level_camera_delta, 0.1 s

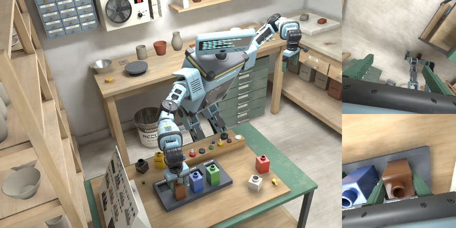R -83 1133 989, 0 100 1, -91 0 -42, 54. L 659 960 1757, 0 100 0, -78 0 -62, 110. Base. Camera 1238, -6 58 81, 99 10 0

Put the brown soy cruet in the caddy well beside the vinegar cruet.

R500501500500500500511 L500500500 B500500500
